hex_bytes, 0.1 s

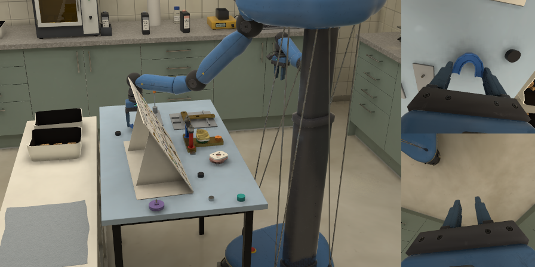R 452 959 2818, 0 100 0, -71 0 70, 33. L -314 1033 2325, -1 100 -1, -98 -1 -19, 69. Base. Camera 1065, 0 42 91, 100 0 0

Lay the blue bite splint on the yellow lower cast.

800800800800800800A657B97967B37F88027865E1800800800
